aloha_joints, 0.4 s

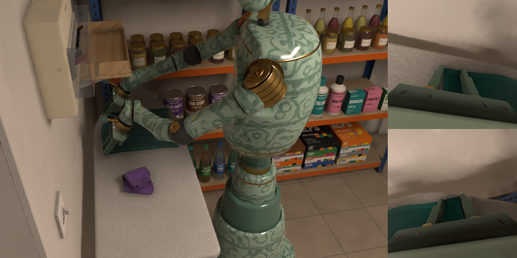R joints 54 22 -59 52 54 -45 29, 675 -204 897, 63 16 -76, 24 -97 -1, 40. L joints 53 1 -65 56 35 -82 93, 611 54 897, 56 14 -81, 24 -97 0, 40. Torso joints 431. Base. Camera 203 1281 1893, 4 -81 -58, -100 -5 1
[0.927, 0.019, -1.134, 0.970, 0.605, -1.423, 1.619, 0.37, 0.940, 0.377, -1.034, 0.915, 0.947, -0.780, 0.502, 0.36, 0.431, 0.000, 0.000, 0.000]

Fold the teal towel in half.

[0.932, 0.012, -1.136, 0.941, 0.605, -1.400, 1.604, 0.31, 0.944, 0.361, -1.036, 0.879, 0.954, -0.760, 0.477, 0.31, 0.431, 0.000, 0.000, 0.000]
